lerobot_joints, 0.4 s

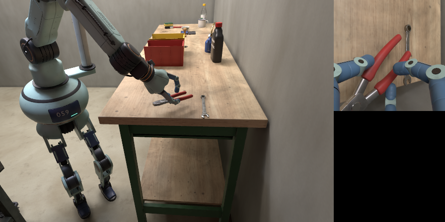R joints -14 35 89 59 48 -52, 538 310 73, 7 70 -71, 90 27 35, 38, tips 0 -33 146, 13 7 140, -27 18 146. Torso joints 262. Camera 1078 -158 446, -66 52 -53, 64 77 -4
{"j1.pos": -14.0, "j2.pos": 34.8, "j3.pos": 88.8, "j4.pos": 58.7, "j5.pos": 48.5, "j6.pos": -51.9, "grip.pos": 26, "thumb_x.pos": 0.0, "thumb_y.pos": -32.8, "thumb_z.pos": 146.1, "index_x.pos": 12.6, "index_y.pos": 7.4, "index_z.pos": 140.4, "middle_x.pos": -27.4, "middle_y.pos": 18.5, "middle_z.pos": 146.0, "t1.pos": 262.3}

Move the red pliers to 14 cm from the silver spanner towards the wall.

{"j1.pos": -20.0, "j2.pos": 39.7, "j3.pos": 77.5, "j4.pos": 56.2, "j5.pos": 40.6, "j6.pos": -35.1, "grip.pos": 16, "thumb_x.pos": 0.0, "thumb_y.pos": -18.3, "thumb_z.pos": 141.4, "index_x.pos": 13.0, "index_y.pos": 7.6, "index_z.pos": 140.1, "middle_x.pos": -14.5, "middle_y.pos": 0.6, "middle_z.pos": 139.0, "t1.pos": 262.4}
